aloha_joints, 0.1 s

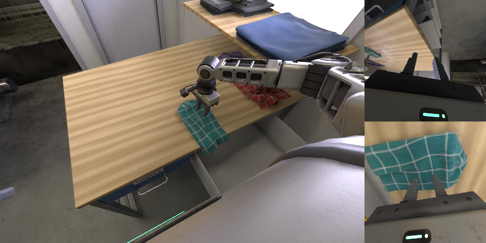R joints 53 51 -74 89 68 -76 -62, 449 -290 838, 0 0 -100, 99 15 0, 36. L joints 93 100 -116 131 74 -38 -1, 355 320 966, 48 -31 -82, 55 84 0, 40. Torso joints 482. Base. Head -26 54. Camera 105 -32 1345, 52 -25 -81, -43 -90 0
[1.615, 1.754, -2.016, 2.285, 1.294, -0.664, -0.009, 0.36, 0.929, 0.898, -1.286, 1.553, 1.181, -1.333, -1.076, 0.32, 0.482, 0.000, 0.000, 0.000, -0.449, 0.951]

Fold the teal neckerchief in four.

[1.615, 1.754, -2.016, 2.285, 1.294, -0.664, -0.009, 0.36, 0.889, 0.899, -1.296, 1.537, 1.160, -1.288, -1.082, 0.32, 0.482, 0.000, 0.000, 0.000, -0.448, 0.950]
